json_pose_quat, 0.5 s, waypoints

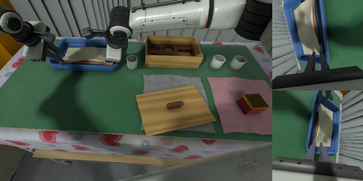R 629 -1 71, 53 21 -82, 84 -23 48, 18. L 689 214 61, 46 -12 -88, -85 24 -48, 18. Base. Head -12 53. Camera 142 -16 459, 58 -13 -80, -22 -98 0
{"right": {"position": [0.629, -0.001, 0.071], "rotation": [0.094, 0.733, 0.611, 0.282], "gripper": 0.018}, "left": {"position": [0.689, 0.214, 0.061], "rotation": [0.150, -0.586, 0.772, -0.194], "gripper": 0.018}, "base": [0.000, 0.000, 0.000], "head": [-0.217, 0.930]}

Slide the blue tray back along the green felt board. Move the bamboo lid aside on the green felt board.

{"right": {"position": [0.580, -0.029, 0.110], "rotation": [0.083, 0.735, 0.622, 0.256], "gripper": 0.021}, "left": {"position": [0.665, 0.215, 0.103], "rotation": [0.148, -0.586, 0.773, -0.192]}}
